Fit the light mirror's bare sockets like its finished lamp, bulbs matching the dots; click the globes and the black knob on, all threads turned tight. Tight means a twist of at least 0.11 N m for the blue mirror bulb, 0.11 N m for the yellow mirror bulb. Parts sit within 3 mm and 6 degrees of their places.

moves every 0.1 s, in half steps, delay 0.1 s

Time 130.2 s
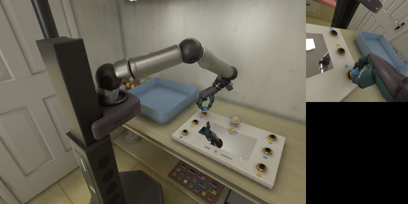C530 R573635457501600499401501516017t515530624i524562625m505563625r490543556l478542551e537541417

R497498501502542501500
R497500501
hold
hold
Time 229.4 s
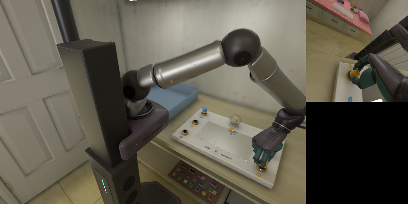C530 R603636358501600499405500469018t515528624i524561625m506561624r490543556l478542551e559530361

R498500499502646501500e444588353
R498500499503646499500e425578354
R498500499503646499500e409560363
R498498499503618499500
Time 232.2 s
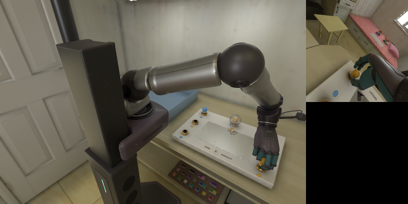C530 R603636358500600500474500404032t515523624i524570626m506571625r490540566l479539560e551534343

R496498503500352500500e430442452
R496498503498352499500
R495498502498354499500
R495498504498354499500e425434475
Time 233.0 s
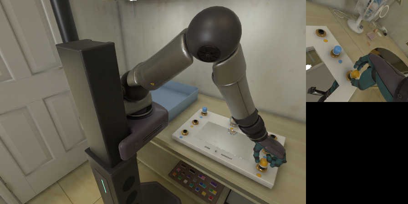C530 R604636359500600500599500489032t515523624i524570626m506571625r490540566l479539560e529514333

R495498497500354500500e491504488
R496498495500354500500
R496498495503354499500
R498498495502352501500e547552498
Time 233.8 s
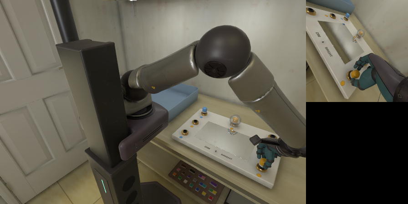C530 R603635358501600500506500600032t515523624i524570626m506571625r490540566l479539560e538526332

R501498498499354502500
R503498499499356502500
R503498499499356502500
R504498502499356502500
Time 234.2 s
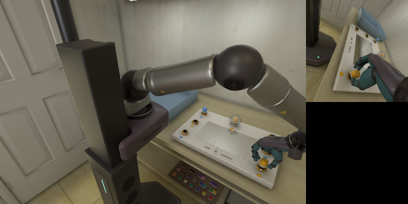C530 R602636358501600500432501573032t515523624i524570626m506571625r490540566l479539560e550535341

R504498502499368502500e550524566
R504498502499388502500
R504498502499408502500e520508534
R501500503499420502500e504532489
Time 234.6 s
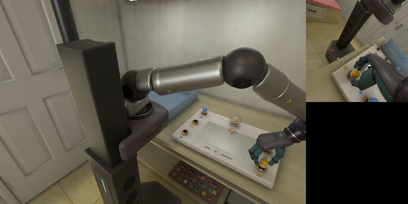C530 R603636358500600500402500522032t515523624i524570626m506571625r490540566l479539560e556537348

R501500503500440500500e493538467
R500498500498464499500
hold
hold
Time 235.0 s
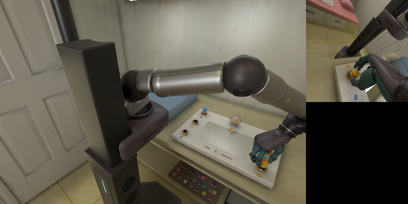C530 R603636358500600500401500490032t515523624i524570626m506571625r490540566l479539560e556542346

R500498500
hold
Rt500503500i500497500m500498500
Rt500505500i500494500m500495500
R496500500t500505500i500494500m500495500
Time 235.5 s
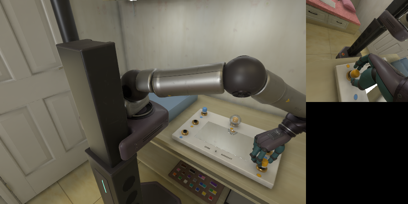C530 R603635358500600500401500489031t515524624i524570626m506570625r490540566l479539560e556542346

R496500498501502498500t500505500i500494500m500495500
Rt501500500m500495500
R496498498500504500500t501505499i499497499m500498499
R497498501500506500500t502516495i499493497m500495497r500500498l500501498
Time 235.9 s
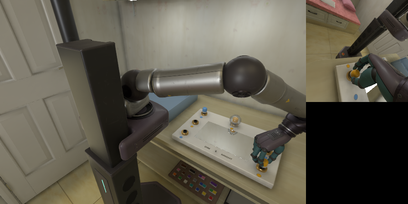C530 R603636358500600500401500490021t515527625i524563626m506564626r490540566l479539560e556542345

R497500501500522500500t503526491i498489496m500491495r500500497l501500497
R497498501500542500500t503527490i498489496m499490495l501500497
R496498500500574500500i498488496m499489496r500500497l501501497e484520466
R496498500500606500500r500500497l501500498
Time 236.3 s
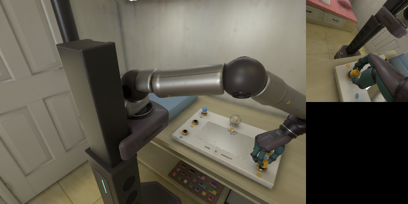C530 R603636358500600500400500499018t515529624i524562625m506563624r490540563l479539557e556543345

R495498502502630501500r500500497l500500498
R496498503503642499500r500500497l500500498
R496498503503648499500
R498498504502650501500r500501497l500501498e411470417
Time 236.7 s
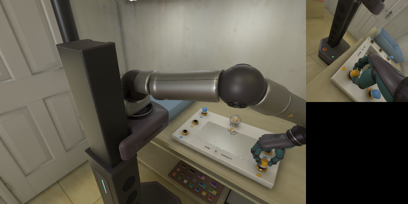C530 R603636358501600499425501566017t514530624i524561625m506563625r491540559l479540554e547543333

R499498502502650501500
R499498502502650501500
R499498502503650499500r499501499l500501499
R499498502503650499500
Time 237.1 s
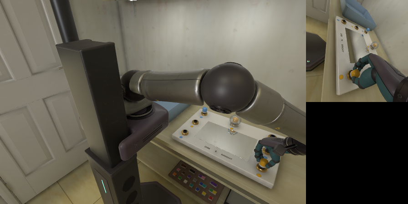C530 R603636358500600499486501599017t514530624i524561625m506563625r491541557l479541552e536538324

R501498503501650498500
R502498501501650498500r500501499
R502498501501650498500
R502498501501648498500
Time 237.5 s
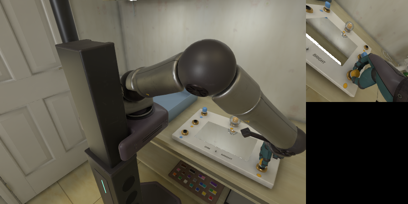C530 R603636359499600500563501577017t514529624i524561625m506562625r490542556l478541551e525525322

R502500501498648499500
R501498498498648499500e578418653
R499498497496644498500
R500498496496638498500e580458665
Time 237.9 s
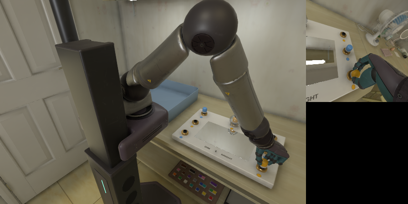C530 R603636359499600502600501507017t513529624i524560625m506562625r490543556l478541551e531511338

R500498496496634500500e572478652
R500498496497634501500
R500498496497636501500e554516589
R499498497499640502500
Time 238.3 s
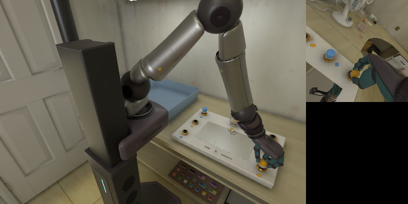C530 R604636358501600501571500429017t514529624i524560625m506562624r490543556l478541551e545506365

R498498499499644502500
R496498500501646503500t504527491i498491497m500492497
R496498500501646503500
R496498500501648503500t504526491
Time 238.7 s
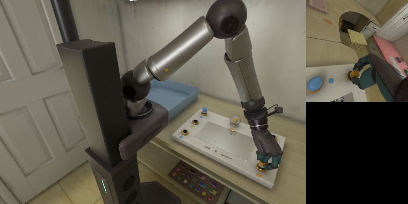C530 R603636358502600500500500400018t514528624i524560625m506561625r490543556l478541551e552514369

R497498501501646503500t504525492i498492497m500493497
R496498503501638503500t505524492
R496498503502628501500t507523493i499494498
R496500503502616501500t509522493m499493497e519562462
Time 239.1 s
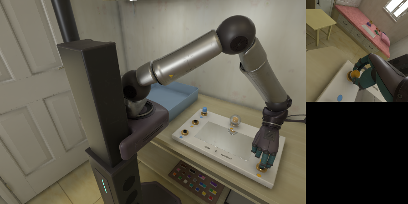C530 R603636358501600499435500424018t510528624i523559625m506562625r490543556l478541551e557522368

R499500502502604501500t511522494e508562440
R500500500502592501500t512521494m500495498e497558427
R499498497503576499500t513520494i498492497m500496498e493552425
R501498494501550498500t514518495m500498499
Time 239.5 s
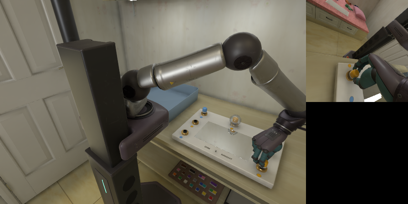C530 R603636359500600500404499473015t508530624i525561625m506560624r490543556l478541551e559532360

R502498492501528498500
R502498492t515517495
Ri497491497
hold
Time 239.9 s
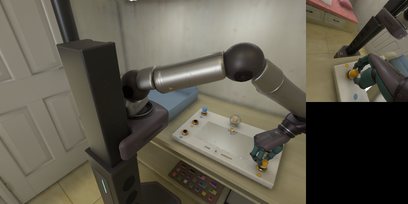C530 R603636359499600501400499495014t508531623i525561625m506559623r490543556l478541551e558536354

Rm500500501
Rt510511498i499494498m500500501
Rt503503500i500498500m500500499
Rt500498500i500501500m500501499
R502498492t501497500i500504500m500504500
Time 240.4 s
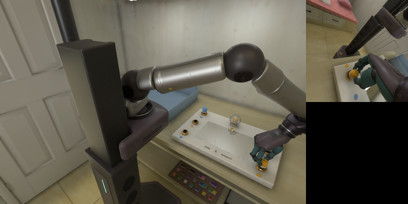C530 R602636359499600501400499495016t506529624i524562625m506559623r490543556l478541551e558536354

R503498495499492497500t503494500i500508500m500507501r500500501l500500501
R502498496499468497500t507493500i500509500m500511501r500500503
R502498501499442497500t509494500m500508501r500499503l500498505
R501498503498426499500t505498501r500498507l500499503
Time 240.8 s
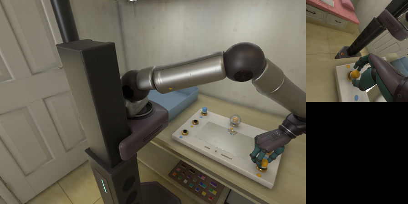C530 R603636358500600500402500482034t512521624i524571625m506570624r490542559l478541553e558535355

R499492502500426500500m500502501l501498504
R497470501500446500500r500500504l501499503
R492448510500466500500t501501500r500500502l501499504
R476434530500474500500r500500502l500500502
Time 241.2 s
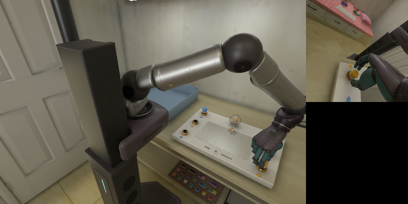C530 R603634358500600500412500453036t514521625i524572625m506572625r490541564l479539558e558531358

R456434558500468500500
R438446583500460500500l500500501
R426462596500452500500
R421478605500450500500
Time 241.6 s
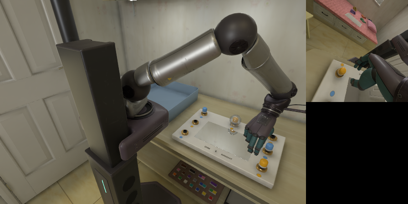C530 R596624367500600500422500437035t515522624i524572625m506572625r490540566l479539560e553519361

R418488608500448500500
R417492609500448500500
R416496611500448500500
R416496611500446500500
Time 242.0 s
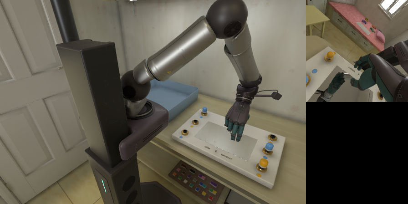C530 R582622387500600500446500416035t515522624i524572625m506572625r490540566l479539560e549509370

R417498609500446500500
R417498609500448500500
R417500609500448500500
R417498609500448500500e503494565
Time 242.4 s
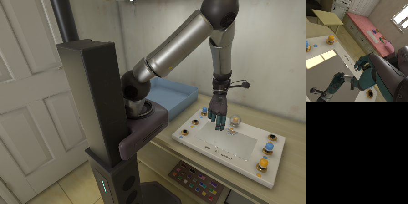C530 R570622405501600500473500404035t515522624i524572625m506572625r490540566l479539560e548505381

R417498609502446501500e503500568
R417498609502446501500
R417500609500446500500
R417500609500448500500
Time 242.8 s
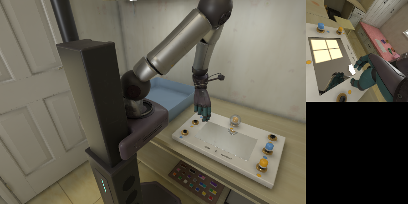C530 R558622420500600500499500400035t515522624i524572625m506572625r490540566l479539560e548505389

R418500608500448500500
R418498608500448500500
R418498608502448501500
R417498609502446501500
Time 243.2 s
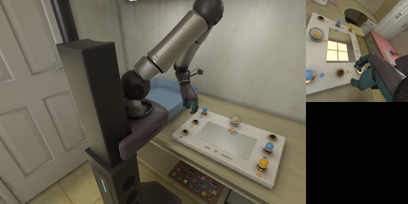C530 R546622438501600500528500404035t515522624i524572625m506572625r490540566l479539560e548506404

R419500610500446500500e484528596
R419500610500446500500
R419500609500448500500
R418498608502448501500
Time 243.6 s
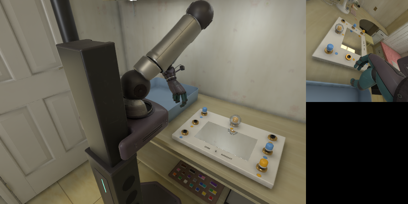C530 R533622456500600500555500416035t515522624i524572625m506572625r490540566l479539560e545510419

R418498608502448501500
R418498608500446500500
R418500608500446500500
R419500610500446500500
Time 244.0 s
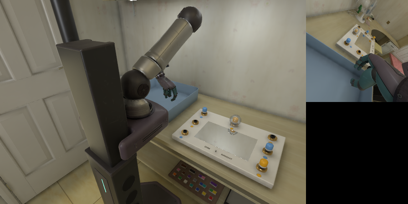C530 R518622476500600500579500439035t515522624i524572625m506572625r490540566l479539560e537515438

R419500609502448501500e451534576
R419498609502448501500e450534570
R419498606502448501500
R419498606501446498500
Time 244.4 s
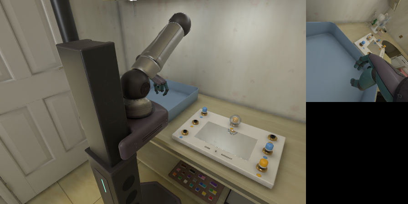C530 R506622494500600499593500464035t515522624i524572625m506572625r490540566l479539560e529521449

R418498608501446498500
R419498609503446499500
R419498609502448501500
R420498607502448501500
